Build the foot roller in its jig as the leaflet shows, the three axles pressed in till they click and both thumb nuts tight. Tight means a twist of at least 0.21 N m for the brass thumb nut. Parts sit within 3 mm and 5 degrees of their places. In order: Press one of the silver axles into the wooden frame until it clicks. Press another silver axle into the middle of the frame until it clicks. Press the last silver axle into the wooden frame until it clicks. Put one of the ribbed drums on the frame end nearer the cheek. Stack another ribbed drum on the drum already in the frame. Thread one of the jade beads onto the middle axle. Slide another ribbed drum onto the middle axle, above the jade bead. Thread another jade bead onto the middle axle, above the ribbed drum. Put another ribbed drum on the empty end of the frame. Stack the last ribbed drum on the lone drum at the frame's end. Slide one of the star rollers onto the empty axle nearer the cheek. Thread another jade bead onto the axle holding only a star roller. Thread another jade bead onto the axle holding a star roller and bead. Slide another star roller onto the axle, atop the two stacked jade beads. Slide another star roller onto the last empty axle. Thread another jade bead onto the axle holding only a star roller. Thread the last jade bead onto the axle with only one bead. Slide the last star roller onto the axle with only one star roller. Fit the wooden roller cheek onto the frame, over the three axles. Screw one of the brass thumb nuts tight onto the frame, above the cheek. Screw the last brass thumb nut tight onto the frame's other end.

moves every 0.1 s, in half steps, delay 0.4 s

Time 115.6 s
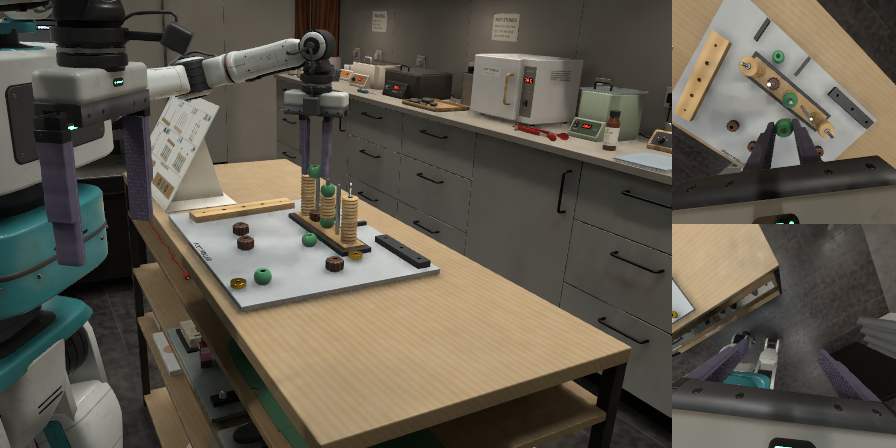C519 R441557404500600500482500402128e403502340 L490582579500600499597500474032e420535597

hold
L500502500
hold
hold
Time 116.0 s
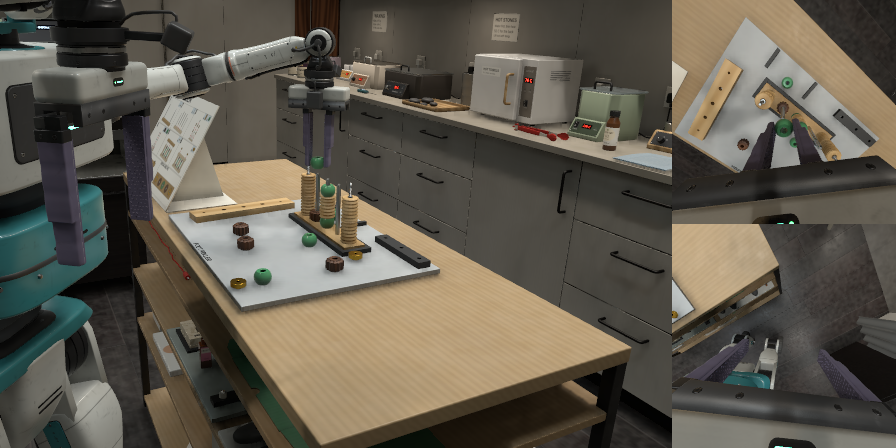C519 R441557404500600500482500402128e403502340 L491582596500600499597500474032e419535597

hold
L500516498
L500532500
L500544500
L500550500
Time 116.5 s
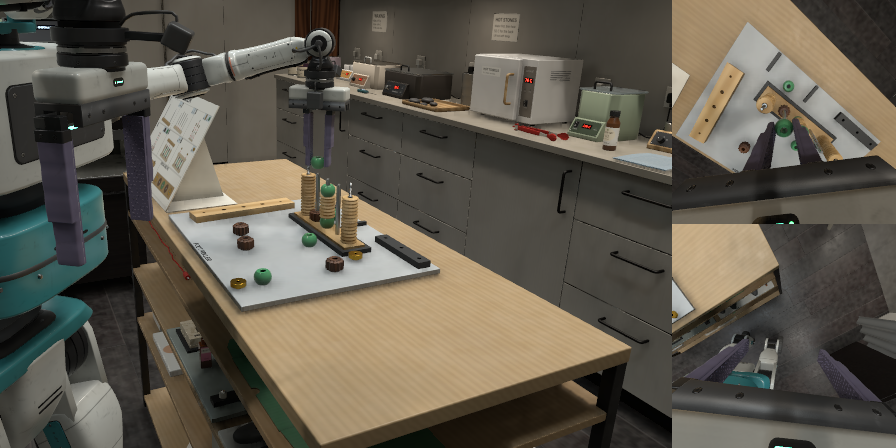C519 R441557404500600500482500402128e403502340 L491582597500600500597500474032e419535597

L500558500
L500560500
L500562500
L502558500
